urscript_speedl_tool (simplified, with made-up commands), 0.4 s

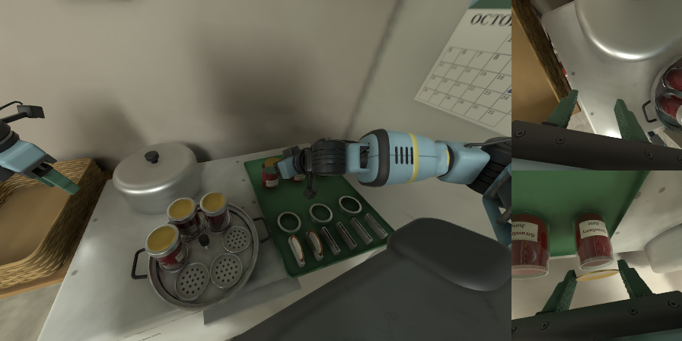R 67 378 434, -45 64 62, -81 0 -58, 65. L -440 294 272, 4 99 17, 95 1 -31, 58. Base. Camera 497, 0 68 74, 100 0 0

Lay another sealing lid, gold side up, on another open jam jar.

right: speedl(in_tool([0.009, -0.002, 0.062, 0.00, 0.01, 0.00]), a=5)
right: rq_move(113)
left: speedl(in_tool([0.000, 0.000, 0.000, 0.00, 0.00, 0.00]), a=5)
left: rq_move(121)
set_base([0.000, 0.000, 0.000])
